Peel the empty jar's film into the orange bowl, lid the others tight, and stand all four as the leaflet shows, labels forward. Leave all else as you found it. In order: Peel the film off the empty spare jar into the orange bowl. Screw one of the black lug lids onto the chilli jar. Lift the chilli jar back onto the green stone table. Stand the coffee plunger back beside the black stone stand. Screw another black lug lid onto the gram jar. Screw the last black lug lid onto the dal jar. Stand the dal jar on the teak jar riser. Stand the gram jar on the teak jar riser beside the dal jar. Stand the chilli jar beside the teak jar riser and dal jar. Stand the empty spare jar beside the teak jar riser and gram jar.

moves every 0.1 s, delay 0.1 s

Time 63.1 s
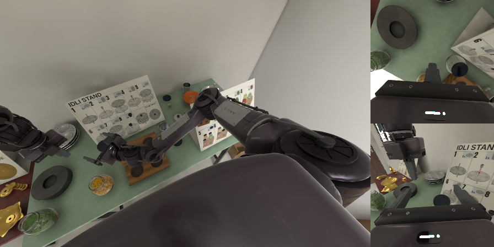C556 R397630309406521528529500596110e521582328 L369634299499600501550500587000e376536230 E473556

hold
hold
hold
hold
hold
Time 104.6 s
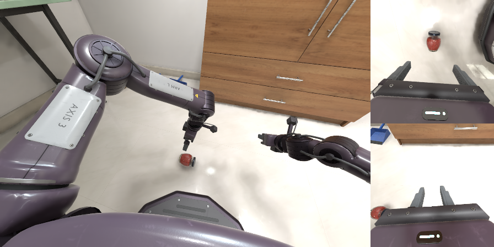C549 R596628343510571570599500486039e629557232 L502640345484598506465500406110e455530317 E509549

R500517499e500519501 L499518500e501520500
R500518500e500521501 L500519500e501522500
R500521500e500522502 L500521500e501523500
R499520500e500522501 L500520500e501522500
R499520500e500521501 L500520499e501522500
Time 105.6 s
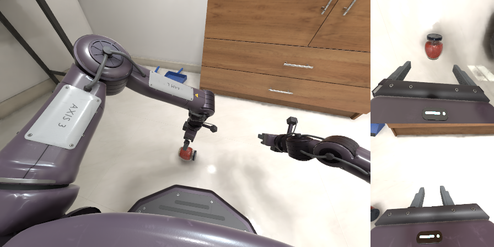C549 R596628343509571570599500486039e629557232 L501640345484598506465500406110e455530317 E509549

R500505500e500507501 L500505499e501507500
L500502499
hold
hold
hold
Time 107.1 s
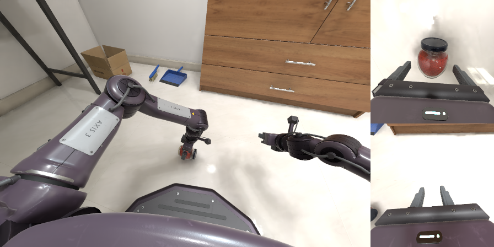C549 R596627343510571570599500486039e629557232 L498668345483598505468499405110e456551320 E509549

L500521500e501524499
L500518500e501520498
L501510500e502510498
hold
hold
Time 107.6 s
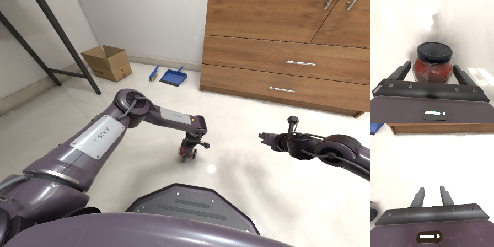C549 R596627343509571570599500486039e629557232 L499677345483598505468500405110e457561319 E509549

L500499500500500500460
L499499500500500500460
L500500500500500500460
L500500500
L500499499500500499460
L500499500501500499460
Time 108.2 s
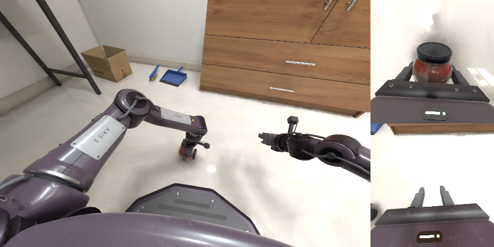C549 R596627343509571570599500486039e629557232 L499677345483598505468500405087e457561319 E509549

L500498500501500500490
L500491500500500500490
L500482500500500500490
L500478501
L499478500
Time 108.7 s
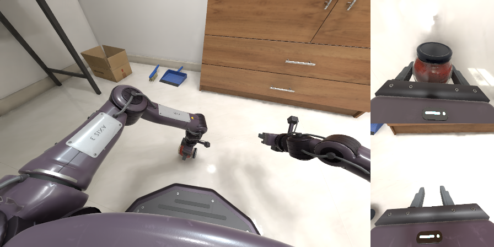C549 R596627343509571570599500486039e629557232 L499672345484599506467500405087e456558320 E509549

L499479500
L501482500
L500489500
hold
hold
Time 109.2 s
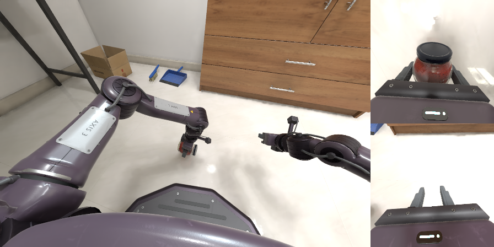C549 R596627343509571570599500486039e629557232 L499664345484598506467500405087e453552320 E509549

hold
hold
hold
L501499500
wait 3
L490495504504494496500
L480493507508488492500
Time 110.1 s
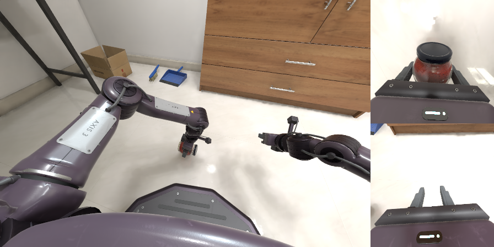C549 R596627343510571570599500486039e629557232 L499664345484598506468500405087e454553320 E509549

L475491509510486490500
L474490510511485489500
L473490510511484488500
L472490510511484489500
L472490510511485489500
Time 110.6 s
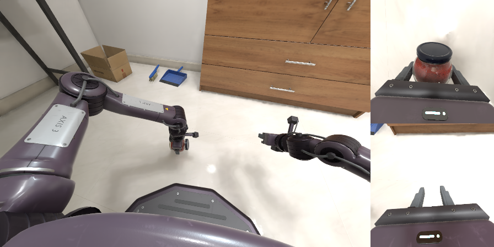C549 R596627343509571570599500486039e629557232 L486660350499598522496522403087e428549320 E509549

L473490510511485489500
L472490510511484489500e455507480
Re500500502 L472490510511484489500e455511476
L471490510511485489500
L471489510511485489500
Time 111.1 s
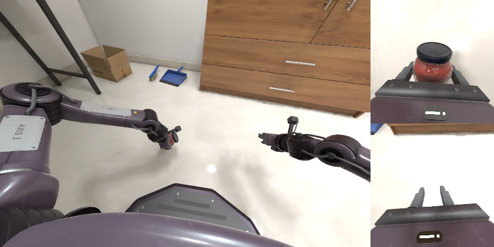C549 R596627343510571570599500486039e629557232 L470656355509590544531539413087e403551309 E509549

L471490510511484488500e464511469
L471490510511485489500e466513468
L470489510511485489500
L471488510512484489500
L470489510511484489500e481509472
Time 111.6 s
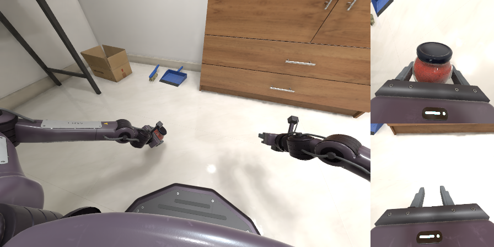C549 R596627343510571570599500486039e629556232 L454650361510576564563545437087e384556292 E509549

L470489509511485489500
L469489509512485489500
L470489509512484489500
L469488509511484489500e494507487
L469488509511485489500
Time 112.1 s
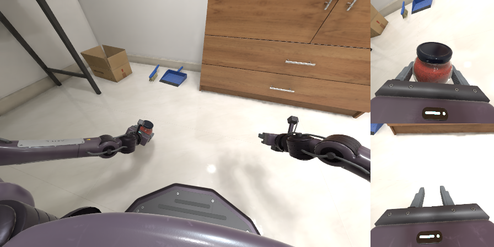C549 R596627343510571570599500486039e629557232 L437645366502558581587539470087e376559280 E509549

L469488509512484489500
L470488509512484489500
L469489508512485489500
L468489508512484489500
L468489508511484489500
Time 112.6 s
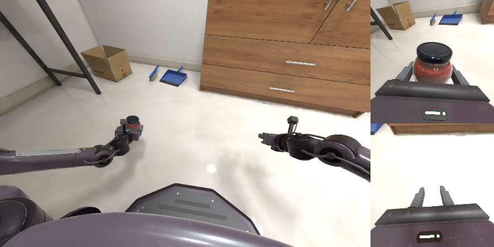C549 R596627343510571570599500486039e629557232 L421640371488543590597524501087e375562276 E509549

L470488507511485489500
L476490505509488491500
L483493504506491494500
L491496502504495497500
hold
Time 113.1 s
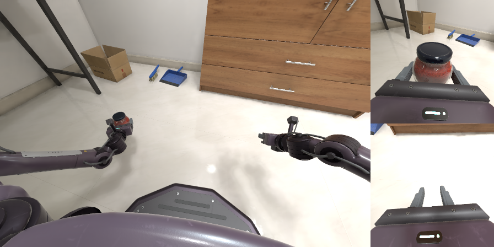C549 R596627343510571570599500486039e630557232 L405635375470529591595501531087e376564277 E509549

hold
L500498500
hold
B501500503
B504500507
B506499512
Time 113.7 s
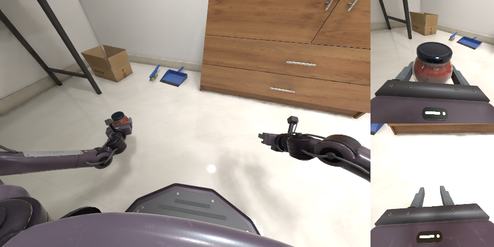C549 R596627343510571570599500486039e630557232 L404635375469528591595500533087e376564278 E509549

B509499518
B511499523
B514499528
B516499532
B519499537
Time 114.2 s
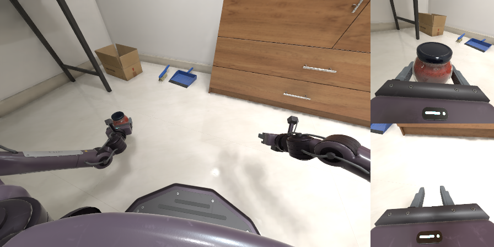C549 R596627343510571570599500486039e629557230 L404635375469528591595500532087e376564278 E509549

B521498542
B523498546
B525498550
B527499554
B529499558
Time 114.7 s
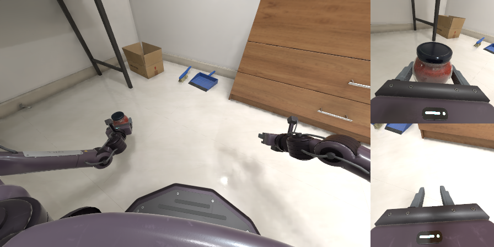C549 R596627343510571570599500486039e629557228 L404635375469528591595500532087e377564279 E509549

B531498562
B532498565
B534499568
B535499571
B536498574
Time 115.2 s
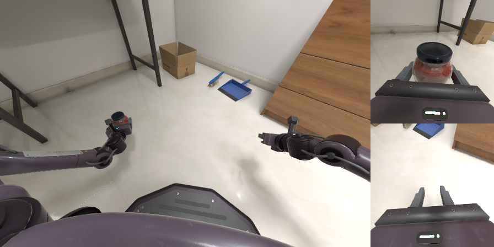C549 R596627343510571570599500486039e629557227 L404635375469528591595500532087e377564279 E509549

B538498576
B539498578
B540499580
B540499581
B541499582
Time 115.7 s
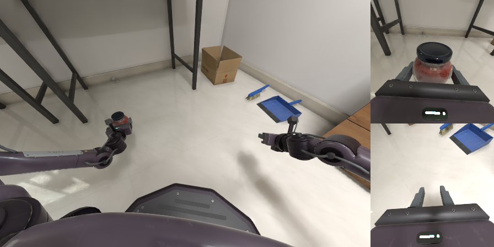C549 R596627343510571570599500486039e629557226 L404635375469528591595500532087e377564279 E509549

B541499583
B542499584
B542498584
B542498583
B541499583
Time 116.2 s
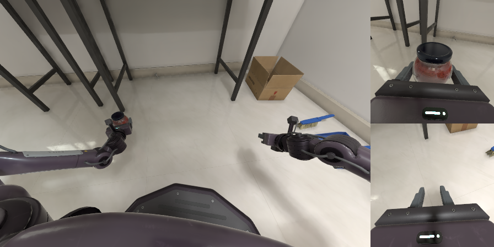C549 R596627343510571570599500486039e629557226 L404635375469528591595500532087e377564279 E509549

B541499583
B541499582
B540498580
B539498578
B538498577
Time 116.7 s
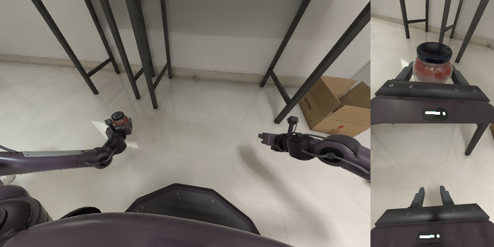C549 R596627343510571570599500486039e629557226 L404635375469528591595500532087e377564279 E509549

B537499574
B535499571
B534499568
B532498566
B531498563
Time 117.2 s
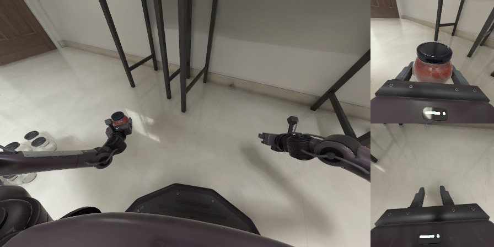C549 R596627343510571570599500486039e629557227 L404635375469528591595500532087e377564279 E509549

B529498558
B527499555
B525499551
B523498546
B521498542
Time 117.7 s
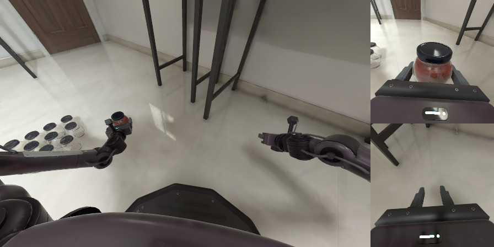C549 R596627343510571570599500486039e630557232 L404635375469528591595500532087e376564278 E509549

B519499538
B517499533
B514499528
B511499523
B509499518
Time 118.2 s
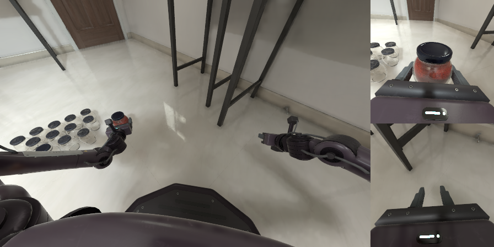C549 R596627343510571570599500486039e629557230 L404635375469528591595500532087e376564278 E509549

B507499513
B504499508
hold
hold
hold
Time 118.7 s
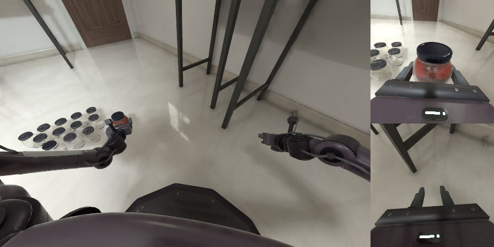C549 R596627343510571570599500486039e629557232 L404635375469528591595500532087e376564278 E509549

hold
E498499
E481497
E452492
E419488
E396484
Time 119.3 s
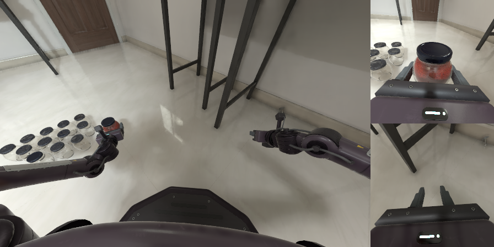C548 R583628354501571570600500498039e629557248 L388635362458528587590500544087e372565262 E502548

E390483
E404485
E434490
hold
hold
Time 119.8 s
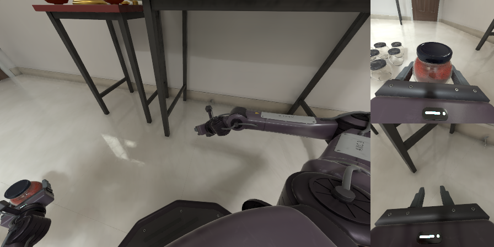C543 R514629379467571562589500547039e606558308 L340636293422528556558500581087e373566197 E473543

hold
hold
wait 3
B503498500
B509494499
B517488498
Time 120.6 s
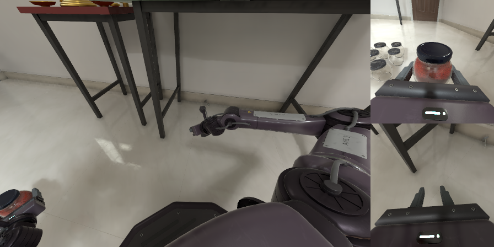C543 R510629380465571561587500549039e604558311 L338636288420528554556500583087e374566194 E471543

B524482497
B531477496
B538473496
B543469496
B547465495
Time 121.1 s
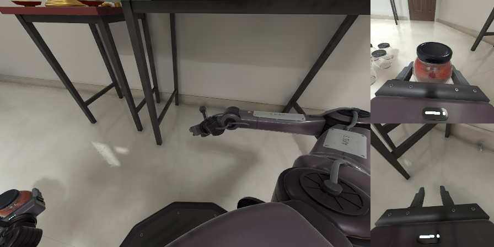C543 R510629380465571561587500549039e604558314 L338636288420528554556500583087e375566197 E471543

B550463494
B553462494
B554461494
B553461494
B552462494
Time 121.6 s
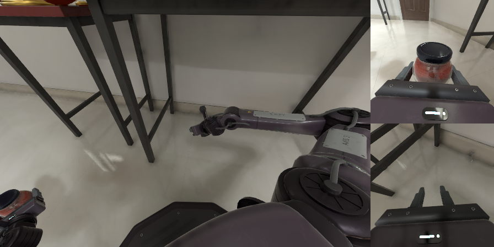C543 R510629379465571561587500549039e604558311 L338637288420528554556500583087e374566194 E471543

B550464494
B546467495
B541470495
B536474496
B530478497
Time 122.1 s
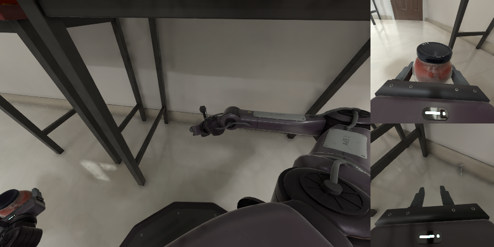C543 R510629379465571561587500549039e604558311 L338636288420528553556500583087e374566193 E471543

B522484498
B514490498
B507495499
hold
hold
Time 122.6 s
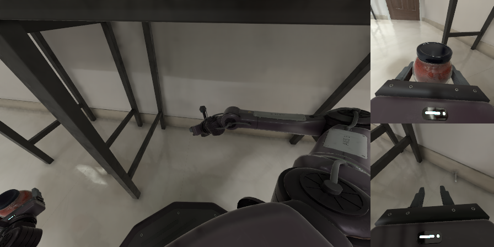C543 R510629379465571561587500549039e604558311 L338636288420528553556500583087e374566193 E471543

hold
hold
R504508509501501500490
R508517518
R510524526501502501500
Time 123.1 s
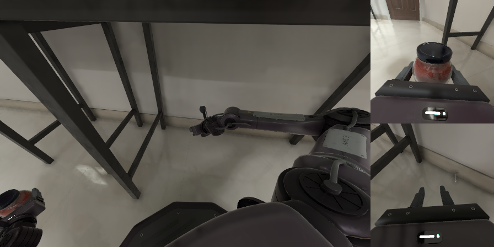C543 R511630381466571562588500548039e603559311 L338636288420528554556500583087e374566194 E471543

R512528531502502502500
R514531532502502501500
R513530533502503501500
R513530533502503501500
R514531533502502501500
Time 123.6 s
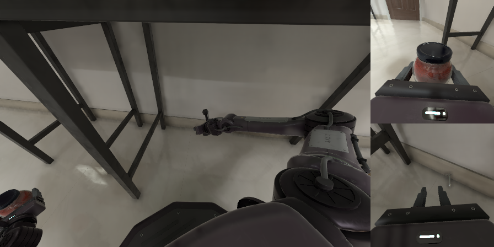C543 R517646398467569565590500545029e598564316 L338636288420528554556500583087e374566194 E471543

R513531533503502501500
R513530532503503501500
R513529531502503501500
R512527529502502501500
R509520522502502501500
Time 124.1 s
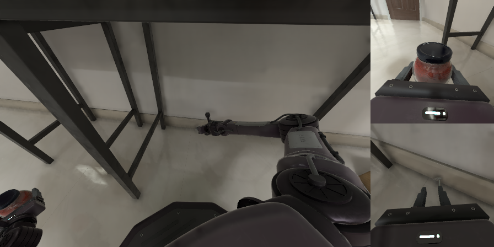C543 R524664416470566569592500540029e588573323 L338636288420528553556500583087e374566193 E471543

R506512514
R503505507
R500501502
hold
hold
